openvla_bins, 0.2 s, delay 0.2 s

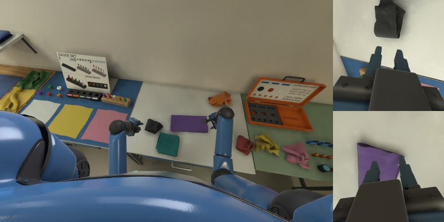R 309 92 868, -2 34 94, 35 88 -31, 42. L -171 97 793, 24 8 97, -41 91 2, 29. Base. Head 10 58. Camera 1668, 0 -53 -85

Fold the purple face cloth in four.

128 126 129 125 122 115 121 128 128 128 128 128 128 78 128 128 128 128 128
